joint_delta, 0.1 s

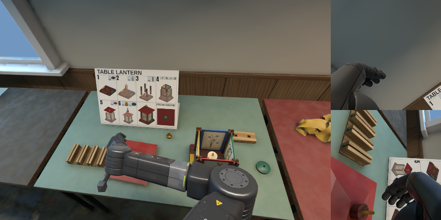R joints 54 50 -79 115 22 -59 22, 472 -178 115, 35 -33 -88, 69 72 0, 50, tips 15 15 124, 21 79 125, 4 79 126, -12 80 122, -27 82 109. L joints 90 23 -42 98 47 -88 35, 549 63 585, 47 -17 -87, -81 30 -50, 96, tips 15 12 123, 21 -106 124, 4 -106 125, -13 -107 122, -28 -104 102. Torso joints 381. Base. Camera 101 -330 750, 66 -4 -75, -13 -99 -6

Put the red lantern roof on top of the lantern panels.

R492495497488495508500499t501500500i501501500m500500500r500500500l500500500 B500500500
